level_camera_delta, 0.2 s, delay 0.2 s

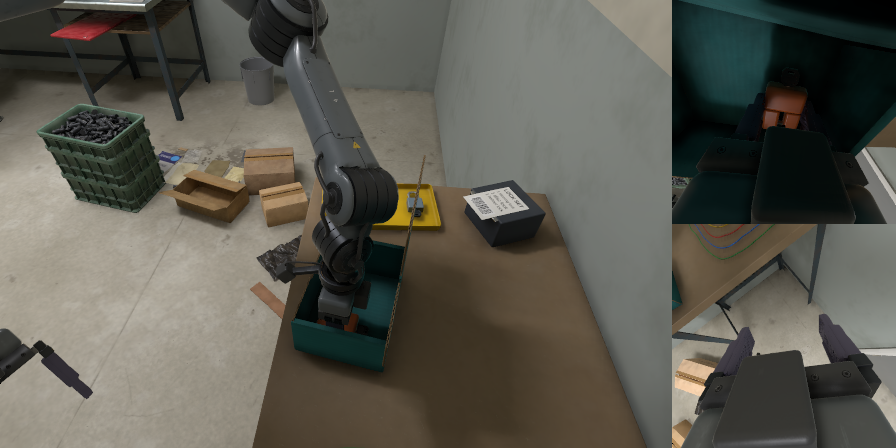R -360 533 183, 60 71 -37, -55 3 -84, 94. L 11 627 388, 0 100 0, -27 0 -96, 52. Base. Camera 651, 0 70 71, 100 -1 0

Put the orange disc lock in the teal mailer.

R500500500 L500500500500500500515
